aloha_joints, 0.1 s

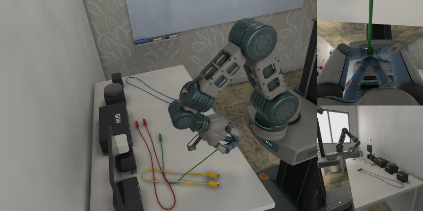R joints -37 38 15 123 10 88 125, 324 83 138, -72 1 -69, -50 -69 52, 6, tips 0 -17 156, 17 0 156, 0 8 157, -9 0 157. Torso joints 574. Base. Camera 705 646 778, -18 -80 -57, -94 31 -13
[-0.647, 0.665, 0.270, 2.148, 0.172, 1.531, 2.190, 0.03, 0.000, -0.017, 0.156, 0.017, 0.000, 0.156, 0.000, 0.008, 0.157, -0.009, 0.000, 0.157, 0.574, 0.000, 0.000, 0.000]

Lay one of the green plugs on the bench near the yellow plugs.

[-0.879, 1.073, 0.377, 2.031, -0.357, 1.536, 2.724, 0.00, 0.000, -0.004, 0.149, -0.004, 0.000, 0.144, 0.000, -0.016, 0.142, 0.013, 0.000, 0.142, 0.574, 0.000, 0.000, 0.000]
